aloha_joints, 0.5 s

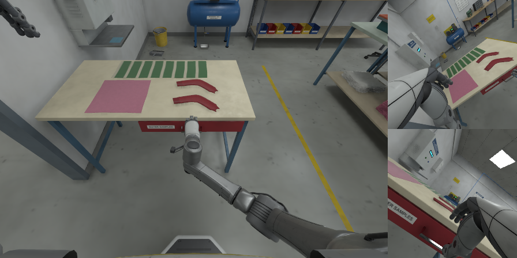R joints 22 3 -48 72 -54 -50 83, 681 23 838, 57 0 -82, 82 0 57, 61, tips 12 12 134, 25 89 136, 6 89 135, -11 89 131. L joints 44 90 -4 124 88 -94 46, 528 421 1346, 0 0 -100, -100 0 0, 104, tips 9 10 133, 25 -112 135, 6 -113 135, -11 -113 131. Torso joints 813. Base. Head 0 50. Camera 131 3 1506, 64 0 -77, 0 -100 0
[0.775, 1.569, -0.067, 2.158, 1.539, -1.636, 0.801, 1.00, 0.009, 0.010, 0.133, 0.025, -0.112, 0.135, 0.006, -0.113, 0.135, -0.011, -0.113, 0.131, 0.383, 0.057, -0.831, 1.251, -0.936, -0.869, 1.455, 0.59, 0.012, 0.012, 0.134, 0.025, 0.089, 0.136, 0.006, 0.089, 0.135, -0.011, 0.089, 0.131, 0.813, 0.000, 0.000, 0.000, -0.001, 0.877]

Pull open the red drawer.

[0.775, 1.569, -0.067, 2.158, 1.539, -1.635, 0.800, 1.00, 0.009, 0.010, 0.133, 0.025, -0.112, 0.135, 0.006, -0.113, 0.135, -0.011, -0.113, 0.131, 0.421, 0.049, -0.830, 1.111, -0.992, -0.795, 1.579, 0.38, 0.014, 0.023, 0.134, 0.025, 0.077, 0.136, 0.006, 0.078, 0.135, -0.011, 0.078, 0.131, 0.813, 0.000, 0.000, 0.000, -0.001, 0.877]
